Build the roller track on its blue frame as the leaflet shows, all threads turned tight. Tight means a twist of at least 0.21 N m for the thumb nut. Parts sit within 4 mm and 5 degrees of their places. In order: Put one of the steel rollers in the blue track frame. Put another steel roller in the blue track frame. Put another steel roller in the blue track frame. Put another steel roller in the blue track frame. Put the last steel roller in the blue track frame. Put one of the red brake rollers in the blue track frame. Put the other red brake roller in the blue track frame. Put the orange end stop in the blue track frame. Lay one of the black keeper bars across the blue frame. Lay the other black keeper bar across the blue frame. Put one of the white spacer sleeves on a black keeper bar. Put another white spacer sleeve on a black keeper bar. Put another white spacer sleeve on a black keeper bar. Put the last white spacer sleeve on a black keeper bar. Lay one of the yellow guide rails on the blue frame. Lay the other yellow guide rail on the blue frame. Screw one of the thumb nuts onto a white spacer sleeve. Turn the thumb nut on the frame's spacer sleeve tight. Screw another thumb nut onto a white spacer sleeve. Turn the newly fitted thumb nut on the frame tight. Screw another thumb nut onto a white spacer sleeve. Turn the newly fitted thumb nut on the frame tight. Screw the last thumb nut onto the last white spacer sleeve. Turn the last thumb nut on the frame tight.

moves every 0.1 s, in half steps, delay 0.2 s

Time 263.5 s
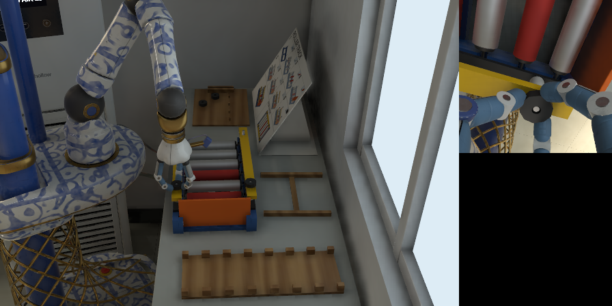C534 R464737558501600500494500400023t500481644i519504644m486515645e441633625

Rt501519490i468500483m518472482
hold
Rt501518491
Rt500509496i484498493m511487493
Rt500499500i500499500m501500500
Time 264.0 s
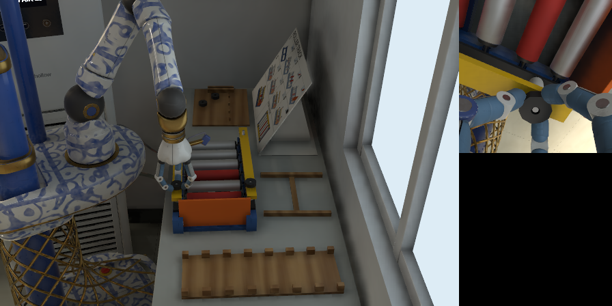C534 R464737558501600500496500400024t500480645i519504645m485515645e440632624

Ri501501500m499500500
Rt500499500i501502500m498500500
Rt500498500m497500500
Rt500497500i501502500m497501500
Rt500496500i502503500m497501500
Rt500499500
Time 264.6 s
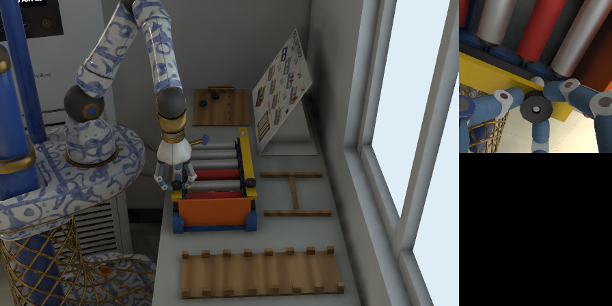C534 R464737558501600500496500400029t500478645i522505645m483516646e440632624

hold
Rt500499500i502503500m497500500
R499488503t500497501i501505501m496499501
R500472507t500496501i501505501m496498501
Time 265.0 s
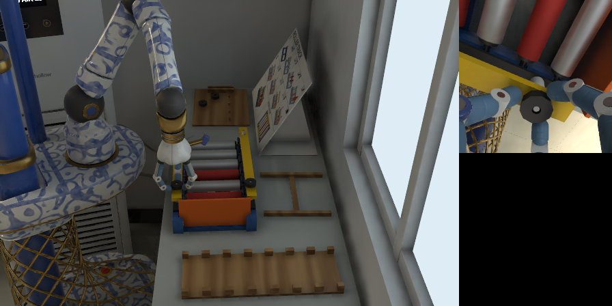C534 R464737558501600500496500400034t500476645i524508645m480517646e440632624

R501458522500482500500t500497501i501504501
R504452544500454500500t500498501m498499500
R506452568500434500500
R506456587500426500500e415478541
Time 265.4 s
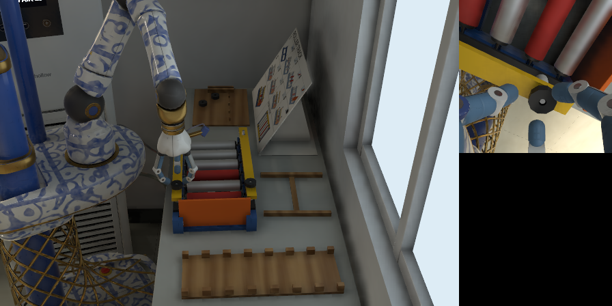C534 R465729563501600500510500401040t500472646i525513646m476515646e432628627

R506466596500422500500e422488545
R506478596500420500500
R506490596500420500500
R508500603501420502500
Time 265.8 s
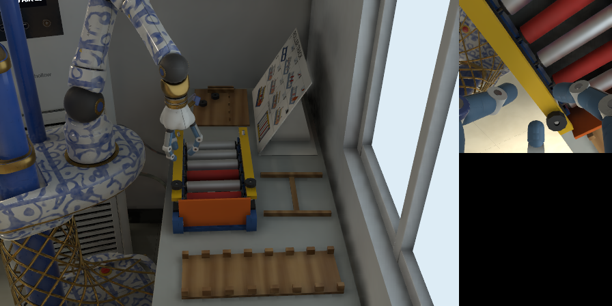C534 R466722582502600500561499421041t500471646i525514646m476515646e415625636

R509506608501424502500
R509510608503426501500
R507512602502426499500
R508514595502424499500
